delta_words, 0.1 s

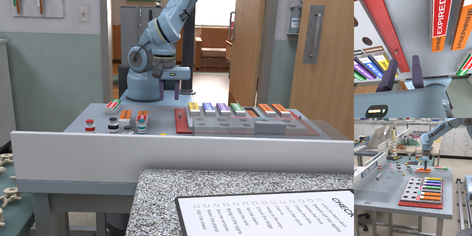R -34 245 1007, 0 100 0, -100 0 -6, 33. Base. Camera 1189, 1 30 95, 100 -3 0

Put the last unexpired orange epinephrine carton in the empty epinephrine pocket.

R left 51 down 1 near 11 ccw 1 B500500500
